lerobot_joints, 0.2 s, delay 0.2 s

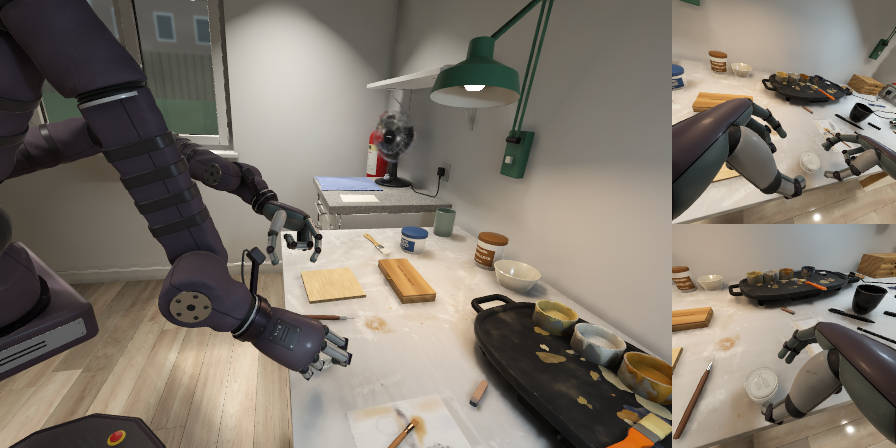R joints 37 14 -18 135 -14 -32 44, 377 -591 58, 55 14 -82, 24 -97 0, 69, tips 15 0 140, 24 84 141, 6 84 141, -9 32 70, -22 32 63. L joints -21 77 48 75 -47 17 44, 472 -461 158, -52 -56 -64, -73 68 0, 41, tips 15 -2 140, 15 -81 141, 7 -35 80, -9 -32 70, -22 -32 62. Torso joints 506. Camera 31 -852 458, 78 51 -35, 56 -83 4
{"right_j1.pos": 37.2, "right_j2.pos": 13.6, "right_j3.pos": -17.9, "right_j4.pos": 134.8, "right_j5.pos": -13.5, "right_j6.pos": -31.9, "right_j7.pos": 44.2, "right_grip.pos": 61, "right_thumb_x.pos": 15.3, "right_thumb_y.pos": -0.2, "right_thumb_z.pos": 139.6, "right_index_x.pos": 23.6, "right_index_y.pos": 84.1, "right_index_z.pos": 141.0, "right_middle_x.pos": 6.1, "right_middle_y.pos": 84.0, "right_middle_z.pos": 140.8, "right_ring_x.pos": -8.8, "right_ring_y.pos": 31.8, "right_ring_z.pos": 70.2, "right_little_x.pos": -22.4, "right_little_y.pos": 31.8, "right_little_z.pos": 62.6, "left_j1.pos": -20.9, "left_j2.pos": 76.6, "left_j3.pos": 47.9, "left_j4.pos": 75.0, "left_j5.pos": -47.4, "left_j6.pos": 16.6, "left_j7.pos": 44.1, "left_grip.pos": 36, "left_thumb_x.pos": 14.7, "left_thumb_y.pos": -2.1, "left_thumb_z.pos": 139.6, "left_index_x.pos": 14.9, "left_index_y.pos": -81.4, "left_index_z.pos": 140.6, "left_middle_x.pos": 6.6, "left_middle_y.pos": -35.1, "left_middle_z.pos": 79.6, "left_ring_x.pos": -9.2, "left_ring_y.pos": -31.8, "left_ring_z.pos": 69.9, "left_little_x.pos": -22.3, "left_little_y.pos": -31.9, "left_little_z.pos": 62.2, "t1.pos": 505.6}

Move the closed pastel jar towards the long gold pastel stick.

{"right_j1.pos": 35.3, "right_j2.pos": 18.3, "right_j3.pos": -17.3, "right_j4.pos": 132.6, "right_j5.pos": -9.3, "right_j6.pos": -34.0, "right_j7.pos": 42.7, "right_grip.pos": 61, "right_thumb_x.pos": 15.3, "right_thumb_y.pos": -0.7, "right_thumb_z.pos": 139.4, "right_index_x.pos": 23.6, "right_index_y.pos": 83.9, "right_index_z.pos": 141.0, "right_middle_x.pos": 6.1, "right_middle_y.pos": 83.8, "right_middle_z.pos": 141.1, "right_ring_x.pos": -8.8, "right_ring_y.pos": 31.8, "right_ring_z.pos": 70.3, "right_little_x.pos": -22.4, "right_little_y.pos": 31.8, "right_little_z.pos": 61.9, "left_j1.pos": -20.9, "left_j2.pos": 76.7, "left_j3.pos": 47.9, "left_j4.pos": 74.9, "left_j5.pos": -47.5, "left_j6.pos": 16.6, "left_j7.pos": 44.1, "left_grip.pos": 36, "left_thumb_x.pos": 14.6, "left_thumb_y.pos": -1.8, "left_thumb_z.pos": 139.6, "left_index_x.pos": 14.9, "left_index_y.pos": -81.2, "left_index_z.pos": 140.6, "left_middle_x.pos": 6.6, "left_middle_y.pos": -34.8, "left_middle_z.pos": 79.0, "left_ring_x.pos": -9.2, "left_ring_y.pos": -31.9, "left_ring_z.pos": 69.3, "left_little_x.pos": -22.5, "left_little_y.pos": -32.2, "left_little_z.pos": 61.7, "t1.pos": 505.5}
